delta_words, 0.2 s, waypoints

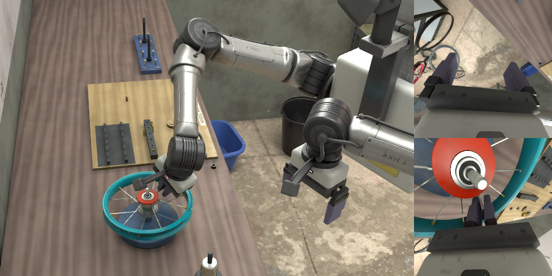R -59 895 996, -26 90 35, -65 -43 62, 8. L 230 690 747, 0 100 0, -64 0 77, 94. Base. Camera 1830, 3 60 80, 100 -5 0

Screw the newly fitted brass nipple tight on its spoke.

R right 0 tipaway 7 cw 3 tipleft 10 close 8 L away 1 tipaway 0 B500500500
